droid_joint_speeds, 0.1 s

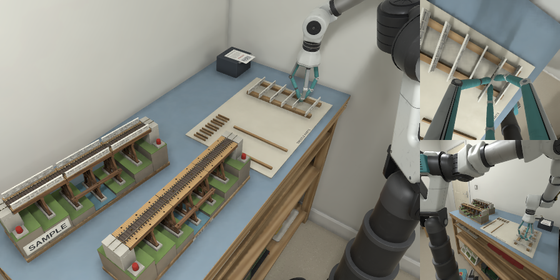R joints 72 132 -115 106 -88 50 13, 46 -620 50, 0 0 -100, -74 68 0, 9, tips 0 -3 199, 12 8 200, -13 8 200. Torso joints 483. Base. Camera 500 480 817, -7 -75 -66, -100 9 0

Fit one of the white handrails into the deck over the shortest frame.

[-0.17, -0.10, 0.38, 0.37, -0.07, 0.22, 0.52, 1.00, 0.000, 0.000, 0.000, 0.000, 0.000, 0.000, 0.000, 0.000, 0.000, 0.002, 0.000, 0.000, 0.00]
